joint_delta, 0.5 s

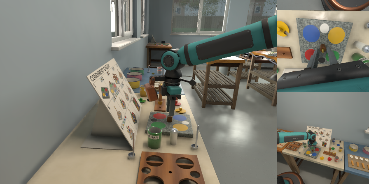R joints 24 -6 116 0 70 -44, 528 -212 70, 0 0 -100, -34 94 0, 29. Camera 503 576 408, 20 -93 -31, -98 -21 1

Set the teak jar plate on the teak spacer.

R419471486500544612521
